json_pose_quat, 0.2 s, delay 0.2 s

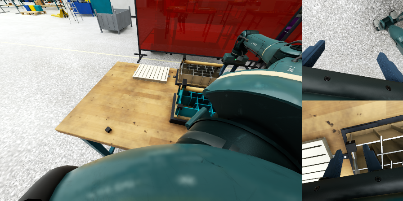R 211 -784 125, 0 1 -100, 81 59 0, 42. L 300 420 263, 0 0 -100, -63 -78 0, 110. Base. Head -41 48. Camera 89 -52 506, 51 -44 -74, -65 -76 0
{"right": {"position": [0.211, -0.784, 0.125], "rotation": [0.003, -0.452, -0.892, -0.003], "gripper": 0.042}, "left": {"position": [0.300, 0.420, 0.263], "rotation": [0.001, 0.942, -0.334, 0.003], "gripper": 0.110}, "base": [0.000, 0.000, 0.000], "head": [-0.714, 0.837]}

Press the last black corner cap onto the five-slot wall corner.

{"right": {"position": [0.232, -0.709, 0.171], "rotation": [0.001, -0.397, -0.918, -0.002]}, "head": [-0.711, 0.837]}
